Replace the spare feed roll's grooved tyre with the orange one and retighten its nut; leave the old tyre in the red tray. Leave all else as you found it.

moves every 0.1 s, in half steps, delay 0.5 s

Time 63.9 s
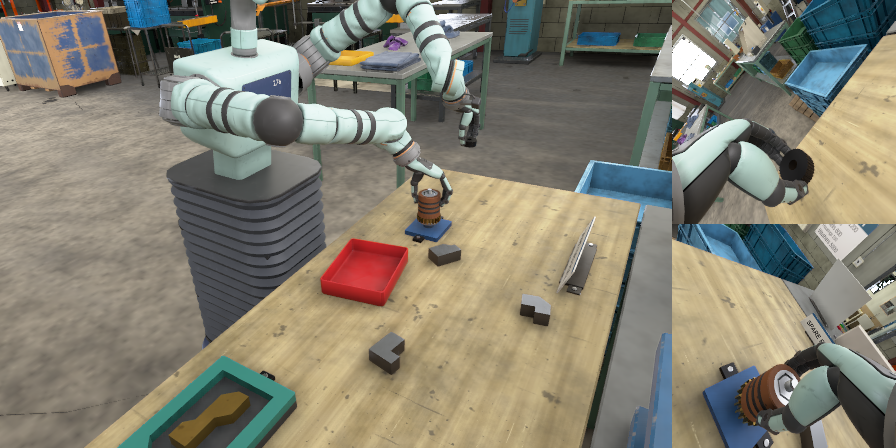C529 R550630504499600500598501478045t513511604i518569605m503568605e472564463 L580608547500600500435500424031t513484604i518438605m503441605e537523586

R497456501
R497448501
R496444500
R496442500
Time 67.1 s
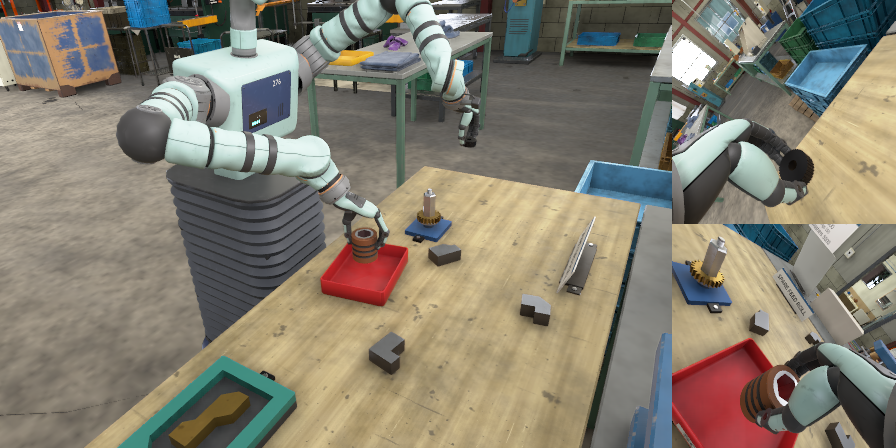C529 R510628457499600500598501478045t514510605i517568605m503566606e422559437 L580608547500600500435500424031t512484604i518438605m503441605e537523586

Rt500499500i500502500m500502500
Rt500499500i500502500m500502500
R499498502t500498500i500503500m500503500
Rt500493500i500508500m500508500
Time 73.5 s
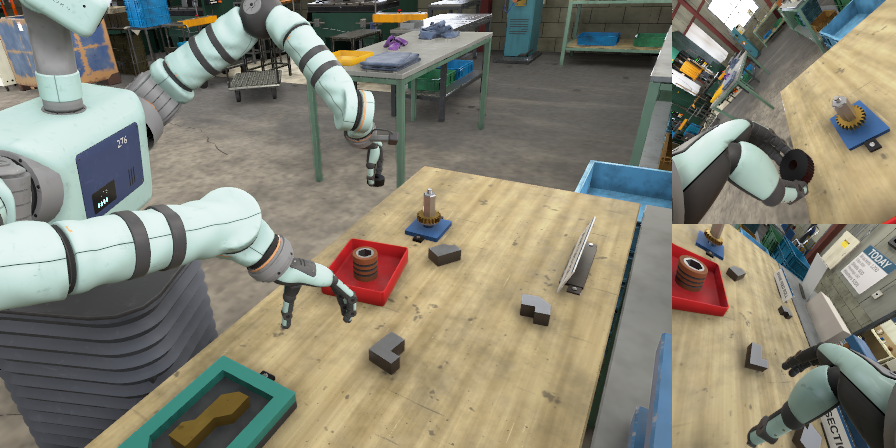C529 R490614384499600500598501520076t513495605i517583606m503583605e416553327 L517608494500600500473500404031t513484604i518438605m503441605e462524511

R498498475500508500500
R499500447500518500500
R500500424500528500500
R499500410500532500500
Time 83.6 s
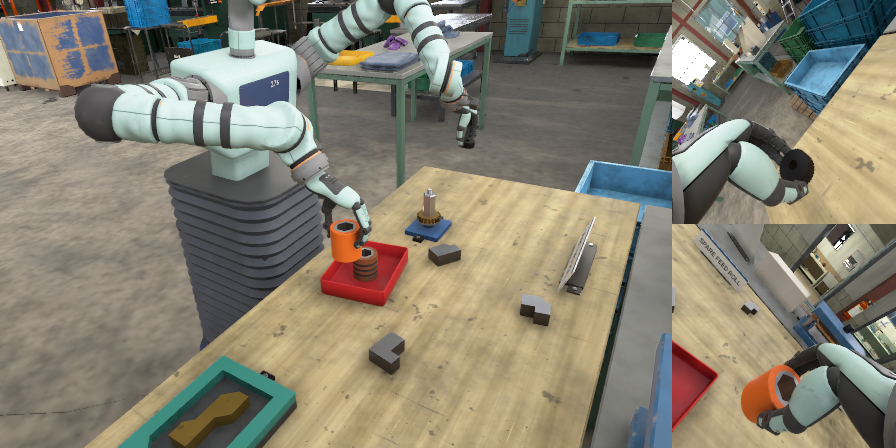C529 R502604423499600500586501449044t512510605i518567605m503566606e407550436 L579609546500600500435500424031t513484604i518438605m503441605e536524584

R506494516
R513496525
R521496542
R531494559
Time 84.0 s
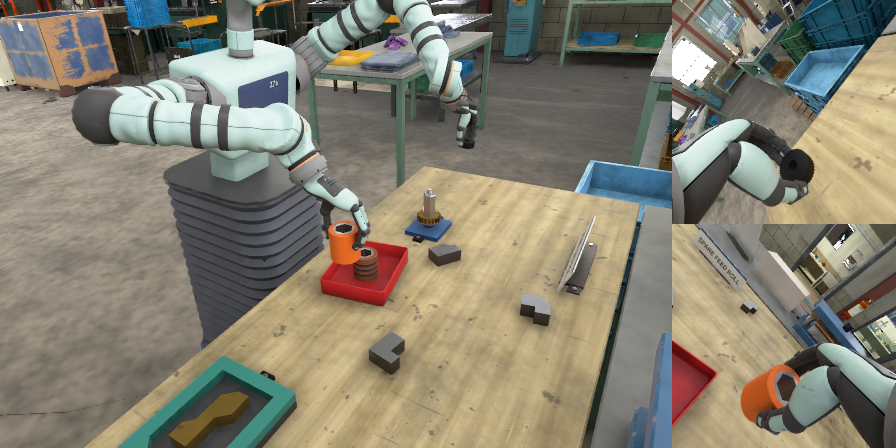C529 R501604422500600501586501449044t513510605i518567605m503566606e407550436 L578608545500600500435500424031t513484604i518438605m503441605e536524584

R544494575
R551496589
R554494597500498500500
R554494597
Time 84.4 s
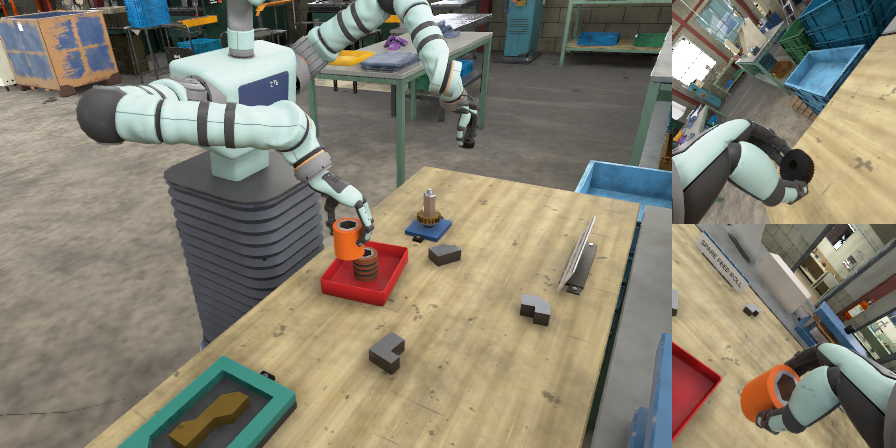C529 R503604426499600500586501449044t513510605i518567605m503566606e409550436 L578608545500600500435500424031t513484604i518438605m503441605e536524584

R555494595
R554494597
R552496596
R553496595501498498500
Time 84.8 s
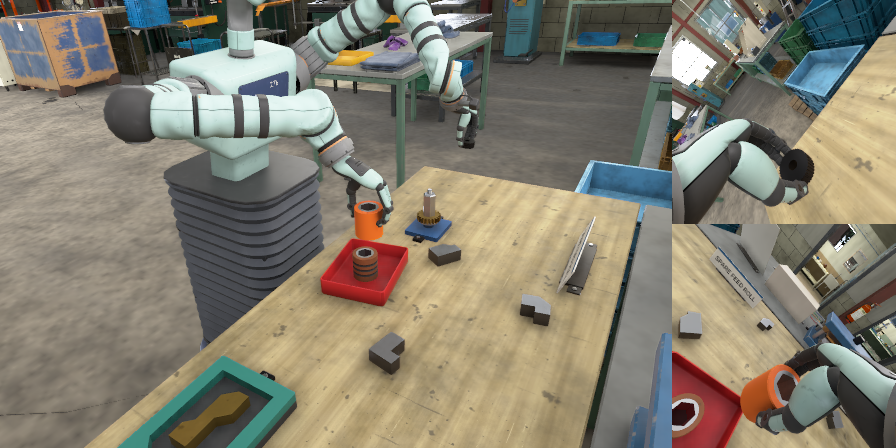C529 R512604441499600500586501449044t513510605i518567605m503566606e419550436 L578608545500600500435500424031t513484604i518438605m503441605e536524584

R555496595
R554496597
R552494596
R551494594
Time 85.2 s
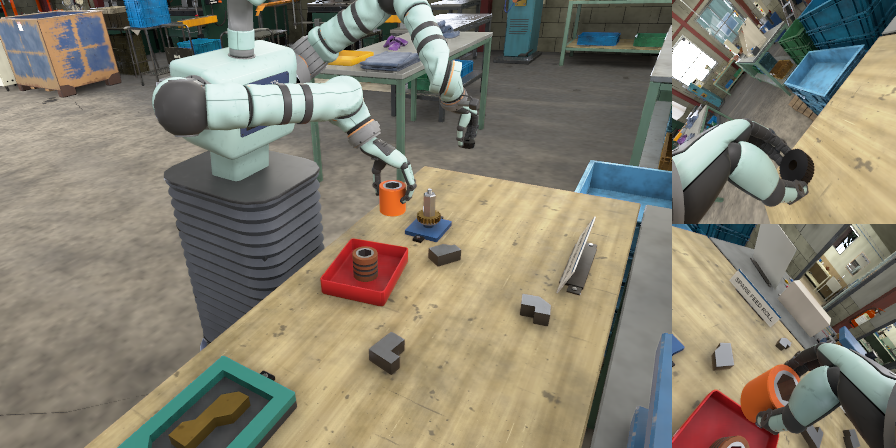C529 R526604465499600500586501450044t513510605i518567605m503566606e438550441 L578608545500600500435500424031t513484604i518438605m503441605e536524584

R548500586
R540508574
R526518546
R509526519
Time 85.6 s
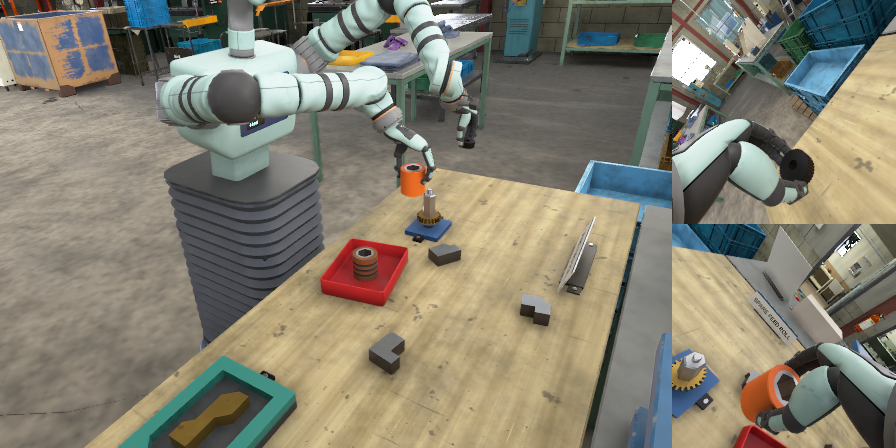C529 R537604483499600501587501450044t513510605i518567605m503566606e457549451 L578608545500600500435500424031t513484604i518438605m503441605e536523584

R500516504
R496502498
hold
hold
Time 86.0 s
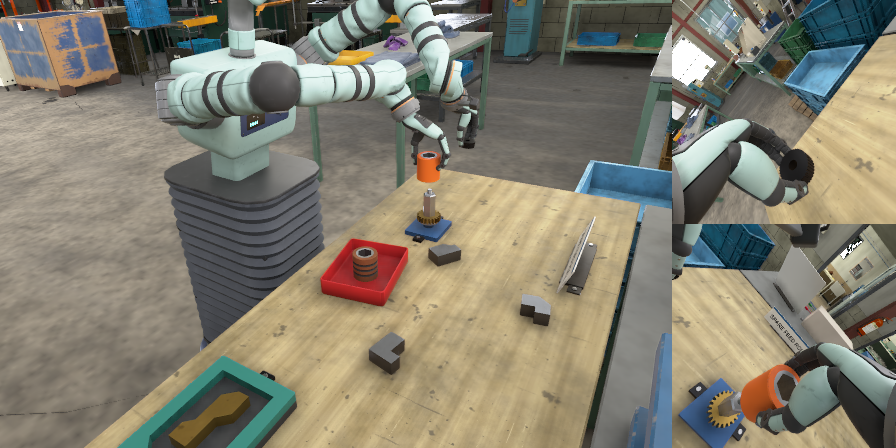C529 R548605503499600500587501450044t513510605i518567605m503566606e471550466 L579608545500600500435500424031t513484604i518438605m503441605e536523584

hold
hold
hold
R496494498
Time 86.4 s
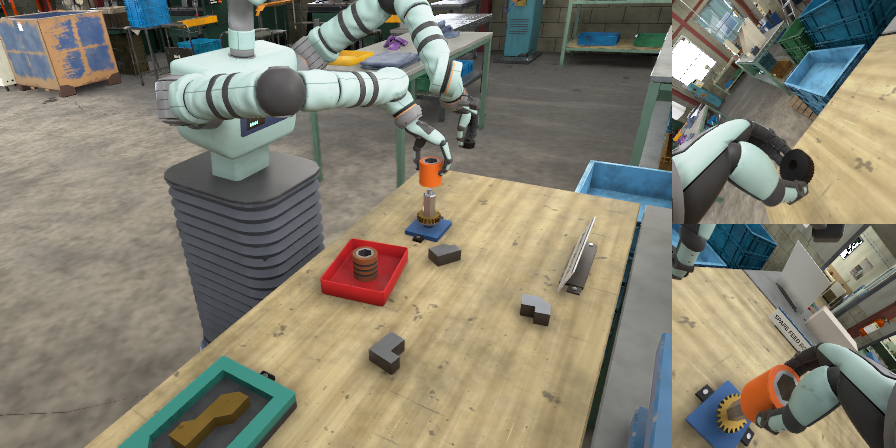C529 R550610505500600501587501450044t513510605i518567605m503566606e474552468 L579608545500600500435500424031t513484604i518438605m503441605e536523584

hold
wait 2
R496506498500496500500
R495516496499494502500
R495518496500494500500
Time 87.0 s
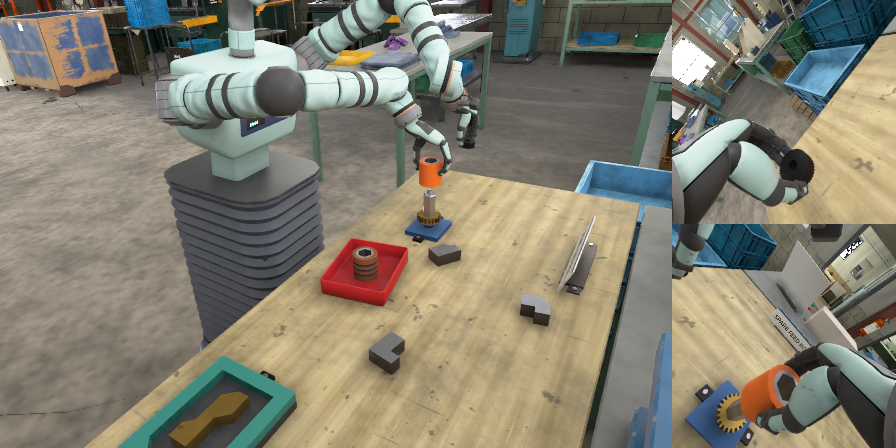C529 R550609505500600501587501450044t513510605i518567605m503566606e473552468 L579608545500600500435500424031t513484604i518438605m503441605e536523584

R496518498
R496516500
R497516501
R497518501
R497520501e504524502
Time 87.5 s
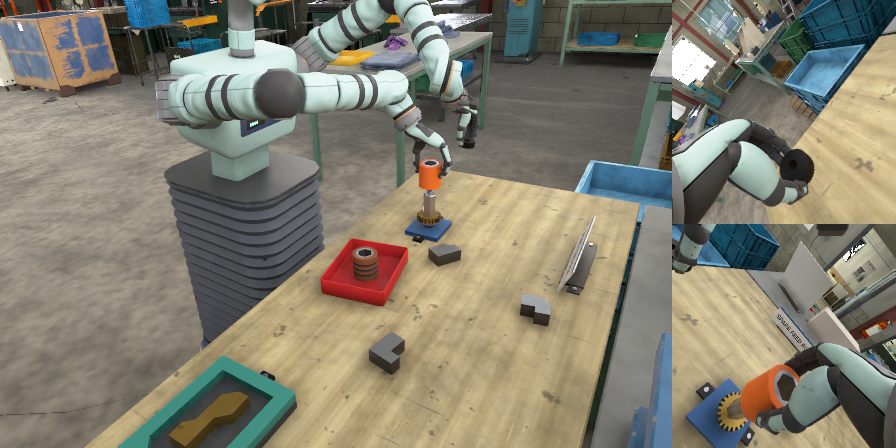C529 R550612504499600500588501452044t513510605i518567605m503566606e473554467 L579608545500600500435500424031t513484604i518438605m503441605e536523584

R497526501e504530502
R496532500
R496534500
R497530501
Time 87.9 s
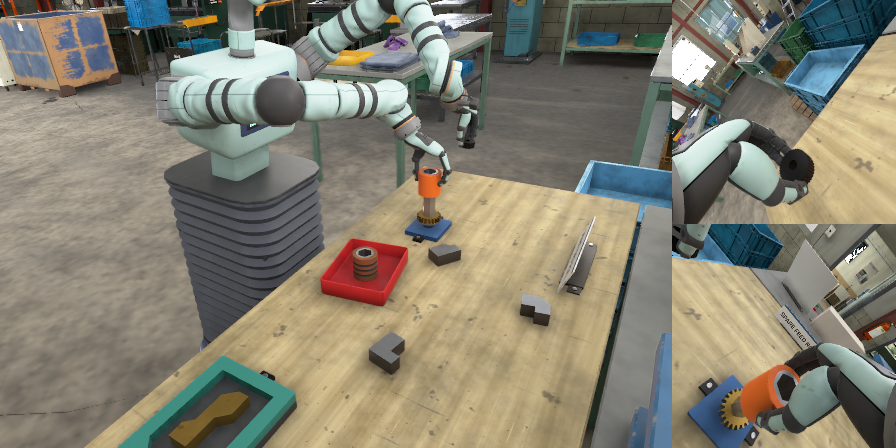C529 R550616504500600501589501454044t513510605i518567605m503566606e473556466 L579608545500600500435500424031t513484604i518438605m503441605e536523584

R497524501t500526494
R496516500
R496506500
hold
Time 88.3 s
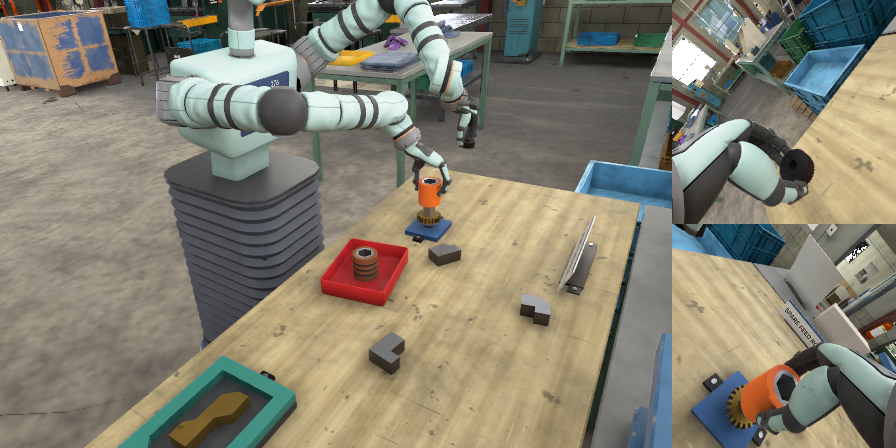C529 R550623504500600501589501454044t513510605i518567605m503566606e474561467 L579608545500600500435500424031t513484604i518438605m503441605e536523584

hold
R497498501t500520497i499487498m501493498
Rt500507500i500496500m500497500
Rt500499500i500501500m500501500
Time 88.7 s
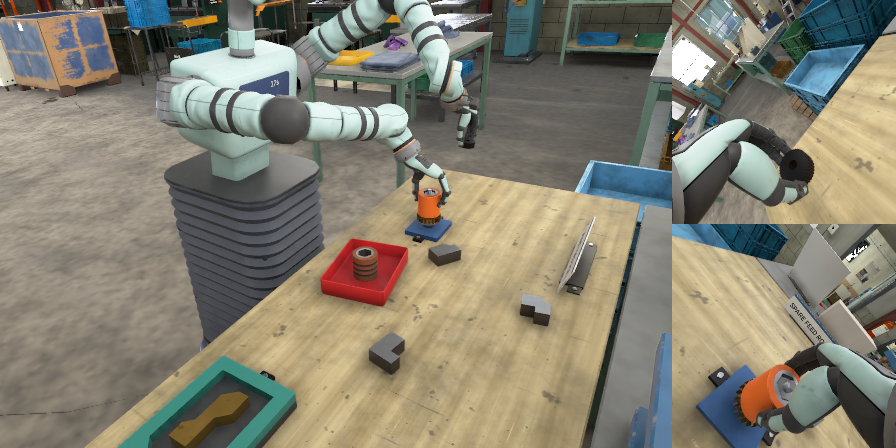C529 R550629504500600501589501454044t513510605i518567605m503566606e474565467 L579608545500600500435500424031t513484604i518438605m503441605e536523584

Rt500499500i500501500m500501500
Rt500499500i500502500m500502500
Rt500498500i500502500m500502500
Rt500495500i500505500m500506500
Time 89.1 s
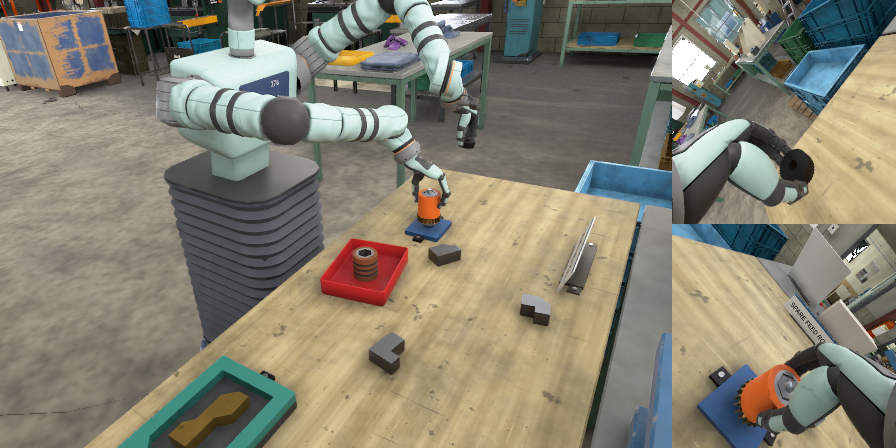C529 R550630504500600501589501454045t513510604i517567605m504566606e474566467 L578608545500600500435500424031t513484604i518438605m503441605e536523584

Rt500496500i500505500
Rt500498500i500502500
hold
R496492500t500498500i500503500m500504500
R496474500t500492500i500509500m500509500
R498452499t500492500
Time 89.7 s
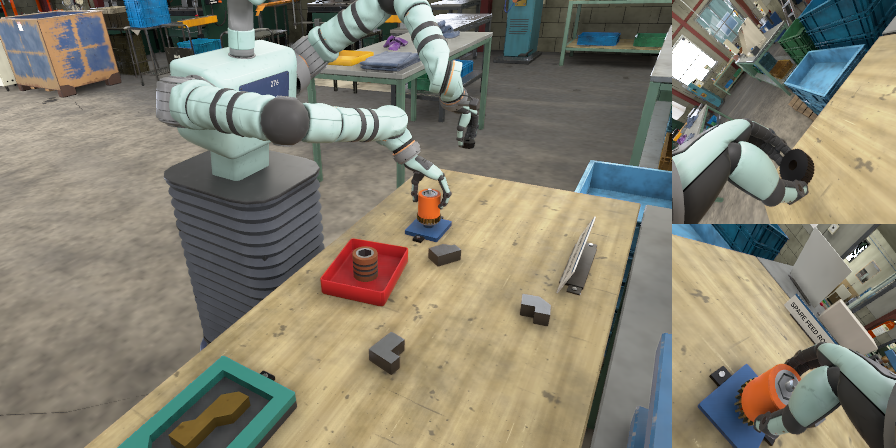C529 R550630504500600501589501454055t513505605i518573605m503571606e474566467 L578608545500600500435500424031t513484604i518438605m503441605e536523584

R498438499
R494432498
R488434488
R479440478 L496496498
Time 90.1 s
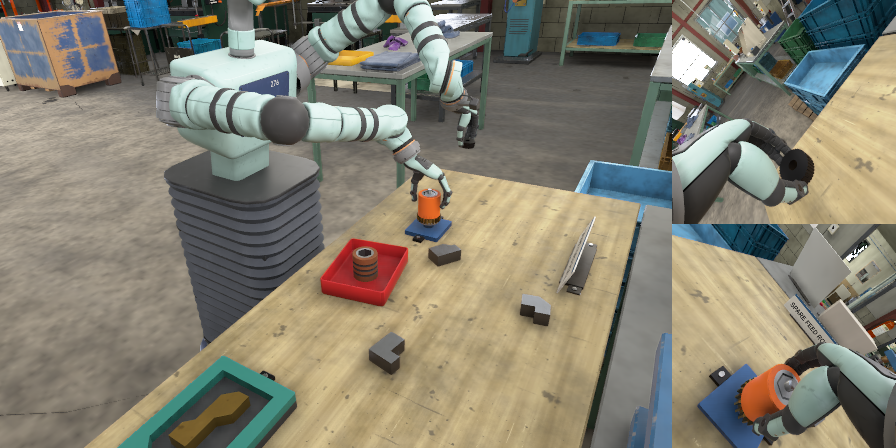C529 R550629504500600501589501454061t513503605i518576606m503576606e474565467 L579608545500600500435500424031t513484604i518438605m503441605e536523584

R465454461e467480464 L487496486
R452470445e455488452 L474498469
R441484429e438494441 L459498448
R433494419e427498438 L449498430
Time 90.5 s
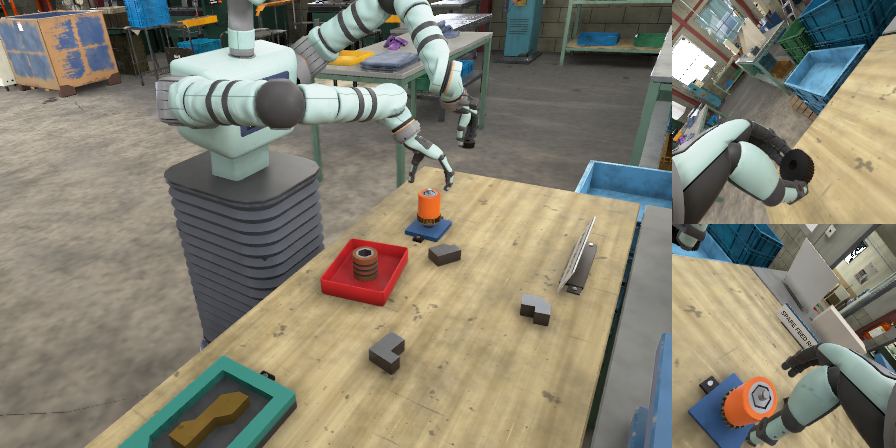C529 R549616504500600501589501454075t513496605i518583606m503582606e473557466 L579608545500600500435500424031t513484604i518438605m503441605e536523584

R430496415499500502500e419500441 L444498424
R429498417 L442500423
R429498417 L441500425
R431498418 L443502425
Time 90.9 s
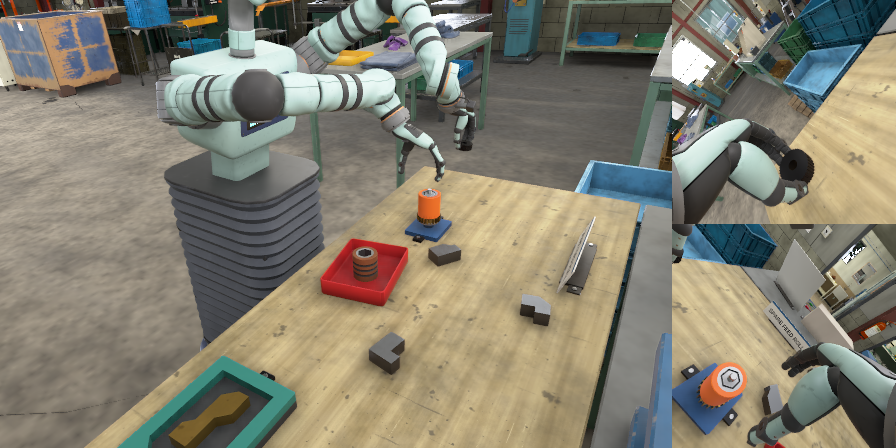C529 R541607494500600501589500454075t513496605i518583606m503582606e465551458 L575609540500600500435500424031t513484604i518438605m503441605e535524581

R433496419 L445506426
R432498421 L449512432
R435498424 L463524454
R440496431 L481532479
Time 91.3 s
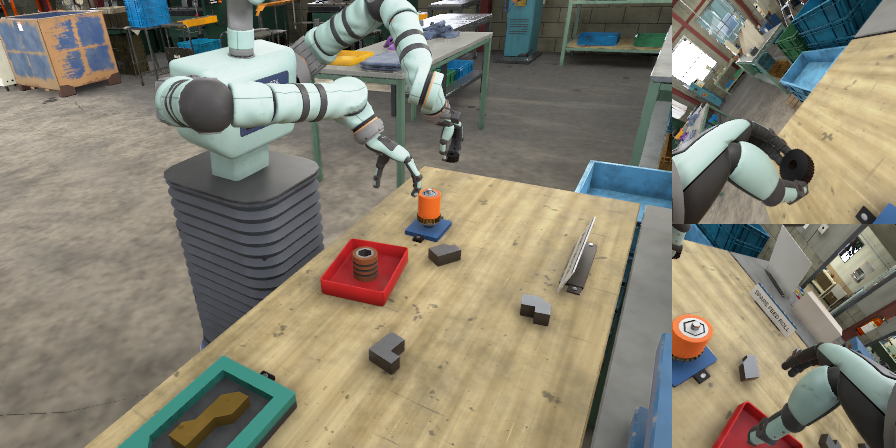C529 R526607475500600500589500454075t513496605i518583606m503582606e446550444 L563609523500600500435500424031t513484604i518438605m503441605e528526568

R459496454 L495520496
R478496475
R491496492
L498496504
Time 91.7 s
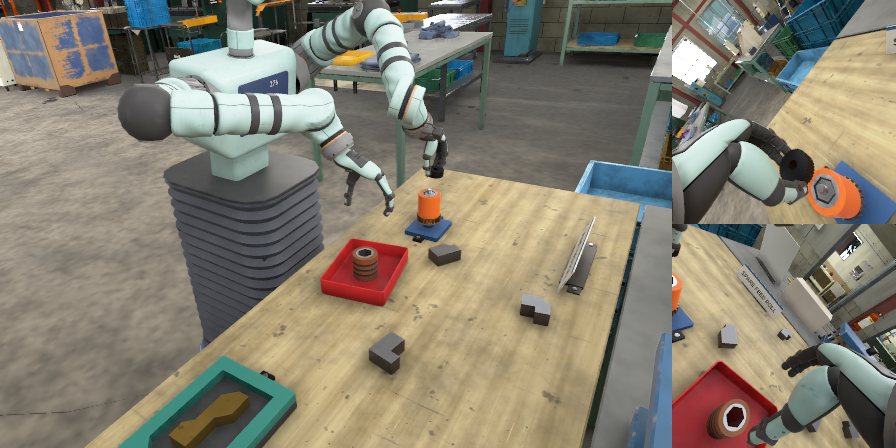C529 R510607456500600500589500454075t513496605i518583606m503582606e425550437 L551612507500600501435500424031t513484604i518438605m503441605e520532554

hold
R499496502
hold
hold
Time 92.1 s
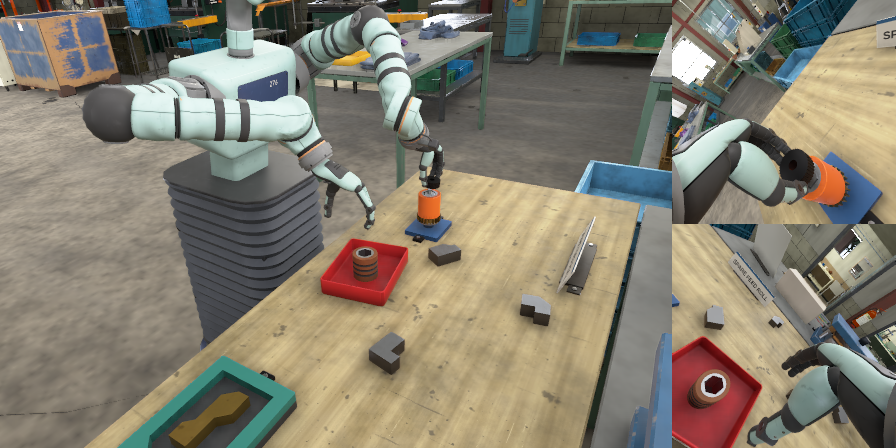C529 R503607446499600500589501454075t513496605i518583606m503582606e411549436 L550616505500600500435500424031t513484604i518438605m503441605e519537551

R500496504 L502496505
R501496507 L501496507
hold
hold
hold
